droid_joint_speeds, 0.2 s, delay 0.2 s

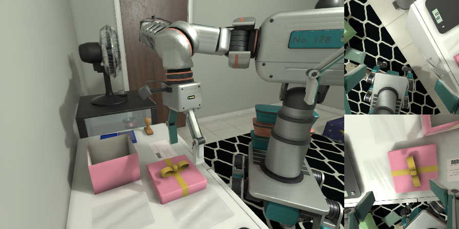R joints 109 61 -110 105 124 -90 111, 546 -363 121, 7 10 -99, -67 -74 -12, 122. L joints 116 6 -96 85 -101 108 -136, 495 -29 263, 0 0 -100, 0 -100 0, 144. Torso joints 263. Camera 928 -241 386, -86 -35 -38, -37 93 -2

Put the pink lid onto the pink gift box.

[0.12, -0.06, -0.13, -0.04, 0.14, -0.19, 0.09, 0.15, 0.00, 0.01, -0.01, 0.02, 0.01, -0.02, 0.02, 0.00, 0.005]
